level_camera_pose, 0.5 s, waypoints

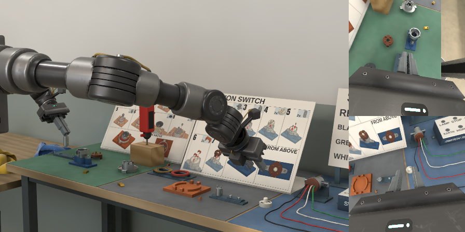R 220 362 1420, 48 65 60, 78 0 -62, 28. L -405 385 2004, 56 70 -45, -63 0 -78, 3. Base. Camera 491, 0 16 99, 100 -1 0
R555591605548565560578500438028 L399596751556570455437500422003 B500500500

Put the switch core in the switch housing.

L407592737556569454437500422000
